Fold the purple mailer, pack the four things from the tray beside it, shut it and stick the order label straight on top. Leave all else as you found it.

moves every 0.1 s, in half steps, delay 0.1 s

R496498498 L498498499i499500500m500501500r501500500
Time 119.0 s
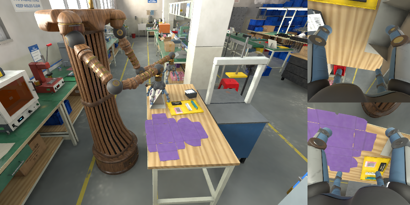C534 R510683547500600500549500587195t500390679i609500679m500609679r391500679e432620478 L552693684500600500451500413196t500610679i610500679m500390679r390500679e460656647

R497492472t500506500i494500500m500494500r506500500 L524490500t500494500i494500500m500506500r506500500
R500480429t500512500i489500500m500489500r511500500 L568480501t500488500i489500500m500512500r511500500
R500474403500502500500t500511500i489500500m500489500r511500500 L588470490501504498500t500489500i489500500m500511500r511500500
R500474401500506500500t500508500i489500500m500489500r511500500 L581466471499510497500t500492500i489500500m500511500r511500500
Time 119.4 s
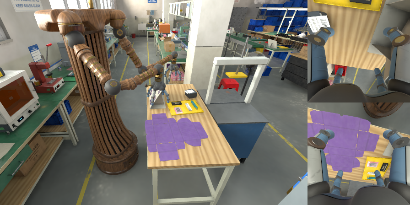C534 R510680535500600500549500587178t500401679i599500679m500599679r401500679e428618471 L564690684500600500450500413177t500599679i599500679m500402679r401500679e470651649

R496476417500516500500t500505500i489500500m500489500r511500500e476490460 L558468450498520495500t500494500i489500500m500511500r511500500
R496476437499530497500t500505500i489500500m500489500r511500500e481494474 L532468435498530495500t500495500i489500500m500511500r511500500
R495478449499536497500t500506500i489500500m500489500r511500500 L512470426497536492500t500494500i489500500m500511500r511500500
R493478453498538499500t500507500i489500500m500489500r511500500 L506472419495538491500t500493500i489500500m500511500r511500500
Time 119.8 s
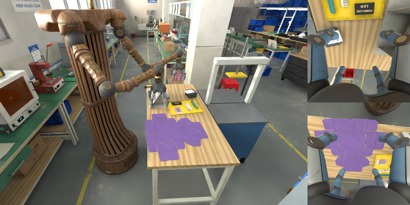C534 R510675519501600500565499576157t500409679i585500679m500585679r415500679e422618464 L573683670503600498434500425157t500591679i585500679m500415679r415500679e476648647

R495480454498536499500t500508500i489500500m500489500r511500500 L506476421496536494500t500492500i489500500m500511500r511500500
R497482454497532497500t500508500i489500500m500489500r511500500 L508476425496532494500t500492500i489500500m500511500r511500500e503498499
R497482454496532498500t500509500i489500500m500489500r511500500 L509476427496532494500t500491500i488500500m500512500r512500500e502498521
R497480454498534499500t500509500i488500500m500488500r512500500 L507474424496534494500t500491500i488500500m500512500r512500500e502496519
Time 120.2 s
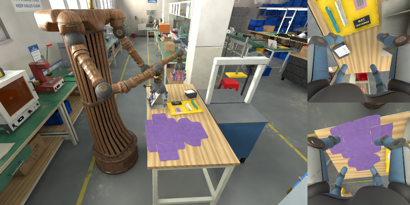C534 R510671510502600498582499557133t500419679i572500679m500572679r428500679e418619461 L575679653507600495417502445132t500580679i572500679m500429679r428500679e475649646

R496478452499536497500t500509500i488500500m500488500r512500500e490480473 L506472419497536492500t500491500i488500500m500512500r512500500e506496501
R495478449500538496500t500509500i488500500m500488500r512500500e489472466 L506472415497536492500t500491500i488500500m500512500r512500500e509496489
R496478447499538497500t500511500i488500500m500488500r512500500e491476472 L506472415497536492500t500489500i488500500m500512500r512500500
R495480449501536498500t500512500i487500500m500487500r513500500e494470471 L506472415498536490500t500488500i487500500m500512500r513500500
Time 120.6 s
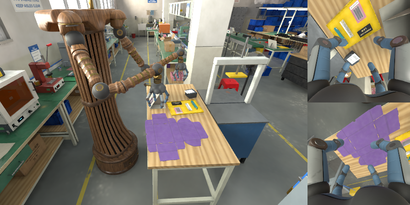C534 R509667499504600497595498531106t500432679i557500679m500557679r443500679e414616455 L577673635510599491405507470105t500568679i557500679m500443679r443500679e476648645

R497478450499536497500t500512500i487500500m500487500r513500500e491474472 L507472417498536490500t500488500i487500500m500513500r513500500
R496478452500536496500t500513500i487500500m500487500r513500500e489488482 L508472416498538490500t500487500i487500500m500513500r513500500
R497478450500538496500t500513499i487500499m500487499r513500499e487492485 L507472417500536491500t500487500i487500500m500513500r513500500
R495478449500538496500t500513499i487500499m500487499r513500499e489474475 L507472417500536491500t500487500i487500500m500513500r513500500
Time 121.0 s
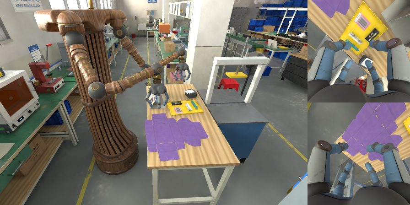C534 R509663488505600495600495503073t500449679i541500679m500541679r459500679e411612450 L579667616514598487401514497073t500551679i541500679m500459679r459500679e478647641

R495478449500536496500t500513500i487500500m500487500r513500500e489474475 L507472417501536489500t500487499i489500499m500511499r511500499
R495478449502536496500t500512500i488500500m500488500r512500500e490488484 L505472417501536489500t500487499m500506499
R494480451502538496500t500512500i495500500m500495500r505500500e491498491 L506474415499536488500t500487500m500504500
R497478450500538496500t500512500i495500500m500495500r505500500e493496492 L507472417500536487500t500497498i492500497m500508497r508500497
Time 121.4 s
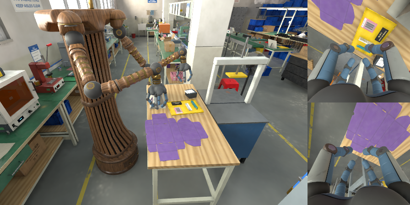C534 R509659478506600495597493478046t500463679i529500679m500529679r471500679e408609446 L581663600517597484404520521049t500536679i531500679m500468679r469500679e481645639

R496478452500536496500t500504500i497500499m500497499r503500499e492480483 L507472417501536487500t500501500i500500501m500501500r500500501
R497478450500536496500t500508496i483500493m500483493r517500493e491470476 L507472417503536488500t500499500i501500500m500501500r499500500
R497480450502538496500t500503500i499500500m500499500r501500500e492480483 L507472417501536487500t500488496i487500494m500513494r513500494
R496480452502538496500t500505498i495500497m500495497r505500497e493492492 L507474417501536487500t500477489i471500483m500529483r529500483
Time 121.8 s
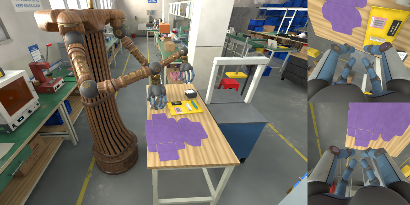C534 R508654466508599493585490449024t500474677i518500676m500518676r482500676e404605442 L583656579521596480418528549036t500530677i526500677m500475677r474500677e487641633

R496478452500536496500t500497502i507500503m500507503r493500503 L507472417502536486500t500501502i503500502m500496502r497500502
R496478452501536494500t500499501i503500502m500503502r497500502 L507472417502536486500t500508505
R496480452503536495500t500507497i491500496m500491496r509500496 L507474417504534486500t500511506
R496478452503536495500t500500501i502500501m500502501r498500501 L507472417504534486500i507500503r493500503
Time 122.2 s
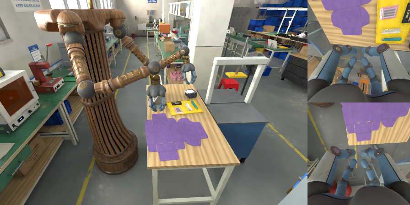C534 R508650455509599492567488427026t500475678i521500677m500521677r479500677e402605441 L586651561525594477437534570036t500529678i527500678m500473678r473500678e492636628

R496478452500538496500t500500502 L507472417503534484500
R496478452500538496500t500498502e498480486 L508474420503534484500
R498478453501536494500e494462475 L506474419505534485500m500499500
R496478452501536494500e495470482 L507472417505534485500
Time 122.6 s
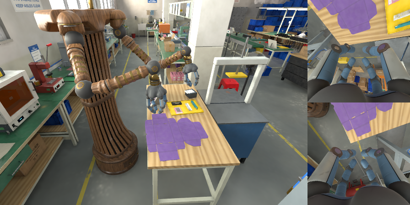C534 R507645444510599490543487411029t500475679i524500679m500524679r476500679e399602437 L588645542529592473462537585040t500530679i529500679m500471679r471500679e498630622

R496478452503538495500e499486493 L507472417505534485500
R496478452503538493500 L508472420506534483500
R498478453503536495500 L506472419506534483500
R497478454503536495500 L508472420506534483500
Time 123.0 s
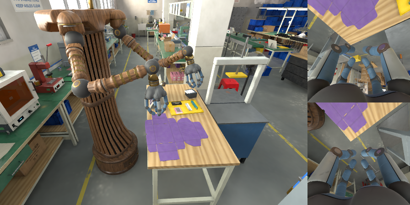C534 R507641432512599489516488402029t500476679i524500679m500524679r476500679e398600436 L590640523532590470489535593040t500530679i529500679m500470679r471500679e503622615

R498480462501532494500 L508476431505530485500
R497488479500518496500 L503486464502516492500
L499494493
L497498505
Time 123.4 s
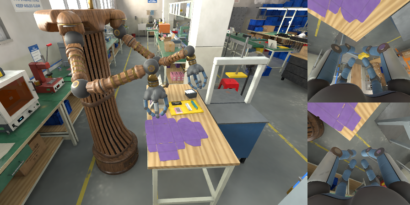C534 R507639426513599489500489401029t500476679i524500679m500524679r476500679e397600436 L591637513533589468505532595040t500530679i529500679m500470679r471500679e506617610

L497498507498500499500
hold
hold
hold
